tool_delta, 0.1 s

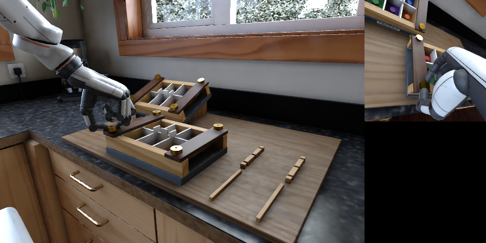R -208 247 644, -1 100 1, 92 1 40, 7, tips 24 46 154, 25 88 156, 9 62 100, -14 57 89, -30 57 81. Base. Camera 334, -1 33 94, 100 3 0

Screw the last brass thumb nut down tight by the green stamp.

R501499500499499550493t503521491i504479489m500500497r500500496l501500497 B500500500
